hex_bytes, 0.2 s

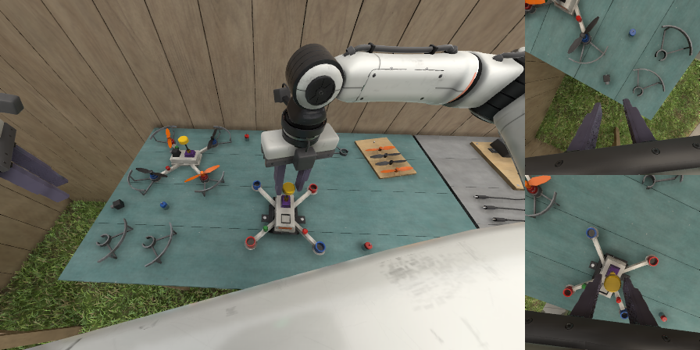R 65 366 234, 0 100 0, 98 0 20, 41. L -482 351 222, 0 100 0, 59 0 -81, 42. Base. Camera 513, 0 80 60, 100 0 0

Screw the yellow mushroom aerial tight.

8017FD7FA800803282AD6800800800800800800ACD800800800
